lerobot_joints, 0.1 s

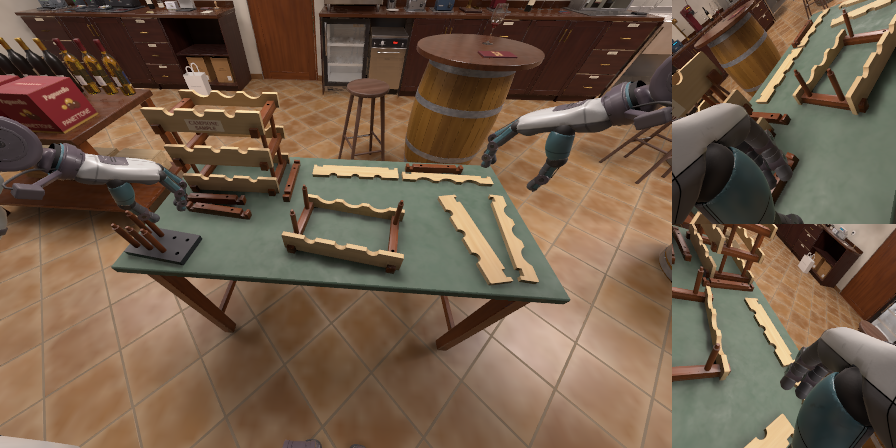R joints 119 77 -86 112 96 -58 -5, 668 -357 275, 0 1 -100, 77 64 1, 84, tips 21 5 153, 30 110 155, 6 110 154. L joints 19 66 21 118 87 -76 -21, 560 456 188, 2 -1 -100, -75 66 -2, 39, tips 21 -28 153, 30 -87 155, 6 -88 154. Torso joints 442. Base. Head 5 50. Camera 211 6 593, 64 5 -77, 8 -100 0
{"right_j1.pos": 119.1, "right_j2.pos": 77.3, "right_j3.pos": -86.0, "right_j4.pos": 112.1, "right_j5.pos": 96.1, "right_j6.pos": -58.2, "right_j7.pos": -5.3, "right_grip.pos": 71, "right_thumb_x.pos": 21.0, "right_thumb_y.pos": 5.4, "right_thumb_z.pos": 153.1, "right_index_x.pos": 30.3, "right_index_y.pos": 110.3, "right_index_z.pos": 154.8, "right_middle_x.pos": 5.8, "right_middle_y.pos": 110.3, "right_middle_z.pos": 154.3, "left_j1.pos": 19.2, "left_j2.pos": 65.8, "left_j3.pos": 20.7, "left_j4.pos": 118.4, "left_j5.pos": 86.8, "left_j6.pos": -75.9, "left_j7.pos": -21.0, "left_grip.pos": 33, "left_thumb_x.pos": 21.3, "left_thumb_y.pos": -28.1, "left_thumb_z.pos": 153.0, "left_index_x.pos": 29.6, "left_index_y.pos": -87.3, "left_index_z.pos": 154.9, "left_middle_x.pos": 5.8, "left_middle_y.pos": -88.0, "left_middle_z.pos": 154.3, "t1.pos": 442.4, "forward.pos": 0.0, "left.pos": 0.0, "turn_left.pos": 0.0, "pan.pos": 4.8, "tilt.pos": 50.1}

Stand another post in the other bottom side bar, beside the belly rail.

{"right_j1.pos": 119.1, "right_j2.pos": 77.2, "right_j3.pos": -86.0, "right_j4.pos": 112.1, "right_j5.pos": 96.0, "right_j6.pos": -58.3, "right_j7.pos": -5.2, "right_grip.pos": 71, "right_thumb_x.pos": 21.1, "right_thumb_y.pos": 5.4, "right_thumb_z.pos": 153.0, "right_index_x.pos": 30.2, "right_index_y.pos": 110.5, "right_index_z.pos": 154.8, "right_middle_x.pos": 5.8, "right_middle_y.pos": 110.5, "right_middle_z.pos": 154.3, "left_j1.pos": 14.2, "left_j2.pos": 63.6, "left_j3.pos": 28.2, "left_j4.pos": 115.1, "left_j5.pos": 86.9, "left_j6.pos": -78.6, "left_j7.pos": -25.2, "left_grip.pos": 33, "left_thumb_x.pos": 21.2, "left_thumb_y.pos": -28.2, "left_thumb_z.pos": 153.0, "left_index_x.pos": 29.6, "left_index_y.pos": -87.4, "left_index_z.pos": 154.9, "left_middle_x.pos": 5.3, "left_middle_y.pos": -88.4, "left_middle_z.pos": 155.0, "t1.pos": 442.4, "forward.pos": -0.1, "left.pos": -0.1, "turn_left.pos": 0.0, "pan.pos": 4.7, "tilt.pos": 50.0}
